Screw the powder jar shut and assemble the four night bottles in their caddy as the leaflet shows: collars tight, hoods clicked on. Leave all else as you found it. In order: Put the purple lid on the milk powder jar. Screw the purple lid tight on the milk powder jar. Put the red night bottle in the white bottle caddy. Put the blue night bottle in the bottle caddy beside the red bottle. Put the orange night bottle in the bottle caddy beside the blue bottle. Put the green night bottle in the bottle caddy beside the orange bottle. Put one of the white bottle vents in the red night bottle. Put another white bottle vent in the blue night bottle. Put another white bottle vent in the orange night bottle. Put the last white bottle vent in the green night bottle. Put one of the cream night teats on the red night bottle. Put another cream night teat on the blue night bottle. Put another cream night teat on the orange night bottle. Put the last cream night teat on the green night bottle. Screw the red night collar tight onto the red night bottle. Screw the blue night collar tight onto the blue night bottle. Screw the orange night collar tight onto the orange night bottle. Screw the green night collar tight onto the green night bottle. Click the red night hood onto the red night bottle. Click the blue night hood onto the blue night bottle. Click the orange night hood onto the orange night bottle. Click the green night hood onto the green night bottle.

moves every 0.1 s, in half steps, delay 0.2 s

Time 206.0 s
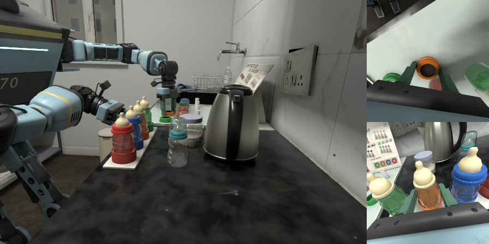C516 R467551437594534495494500400055e401537364 L485564518500600500567500574057e428494568

L491414461499438503500
L486420441499432503500
L481434424501434502500e527466466
L478450412500436500500
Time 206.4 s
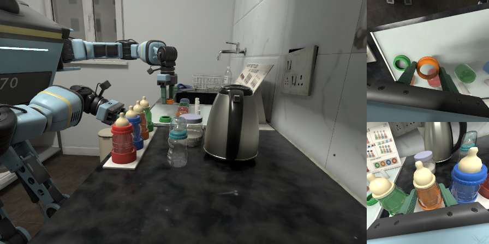C516 R467551437594534495494500400055e401537364 L484547513500600500538500593057e428489568

L477464404498440501500
L476472400498442501500
L476474400498442501500
L476476400498444501500e535472435
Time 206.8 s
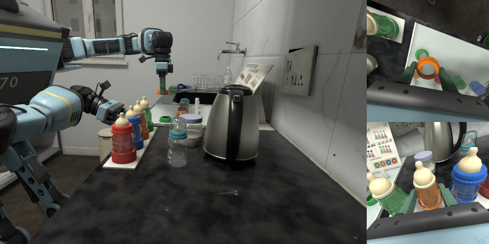C516 R467551437594534494494500400055e401536364 L480536495500600500490500600057e435483559

L477476402498444501500
L476474400498444501500
L476474400498446501500
L476476400498446501500
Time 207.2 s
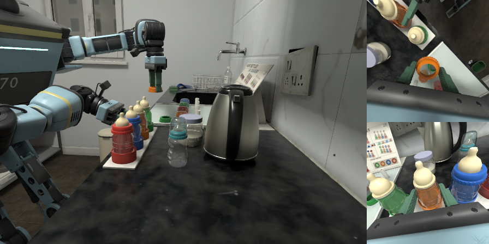C516 R467551437594534494494500400055e401537364 L474530473500600500450500586057e443478544

L478480399498446501500
L477488402498446501500e511480414
L480504416498444501500e505482425
L485518435498444501500
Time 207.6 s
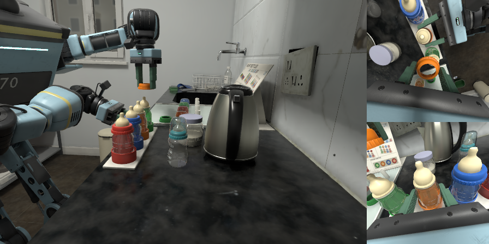C516 R467551437594534495494500400055e401537364 L469525451500600500419500559057e448473525

L491526465498454501500
L497522486498468501500
L499514496500484500500
hold
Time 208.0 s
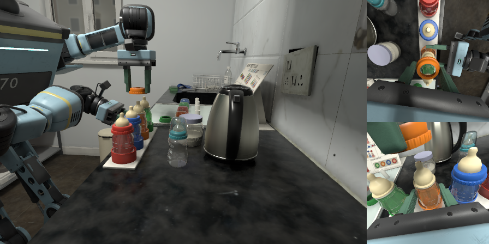C516 R467551437594534495494500400055e401537364 L465528437500600500403500523057e449471513

L500500500500500500500
hold
L501504502
L501518504
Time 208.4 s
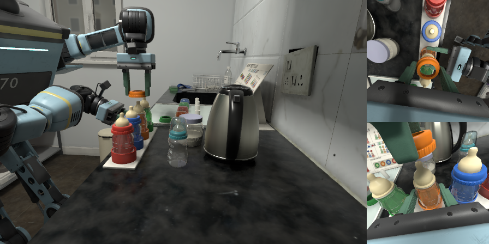C516 R467551437594534495494500400055e401537364 L465529436500600500401500516057e449472512

L500536506
L500546504
L502548499
L502538499
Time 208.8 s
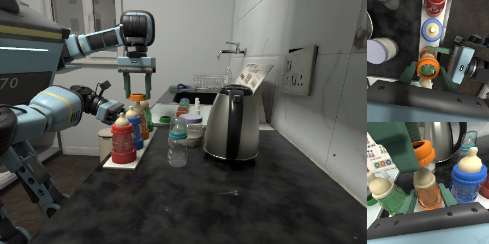C516 R467551437594534495494500400055e401537364 L465533437500600500401500516057e449474513

L500530500
L500522500
L500520500
hold
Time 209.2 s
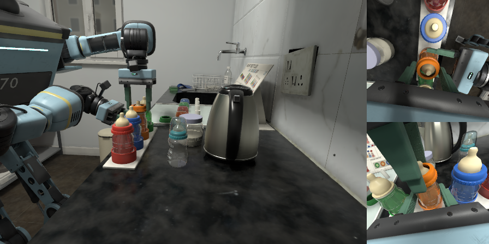C516 R467551437594534495494500400055e401537364 L465542437500600500401500516057e450478513

hold
L501506502
hold
L501506502500504500500
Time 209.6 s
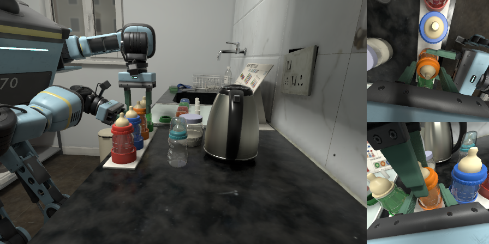C516 R467551437594534494494500400055e401537364 L465544437500600500401500516057e450479512

L501506502500522500500
L501506502500548500500
L501506502501576497500
L501506502501598497500
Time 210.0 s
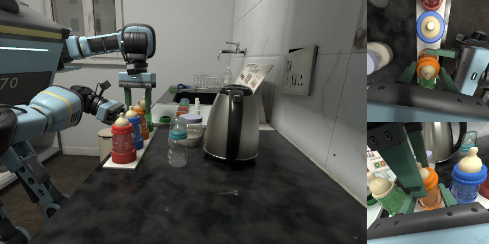C516 R467551437594534494494500400055e401537364 L465544437500600500404500528057e450479513

L501506502502610499500
L501506502502612499500e501506497
L501506502501610497500
L501506502501610497500
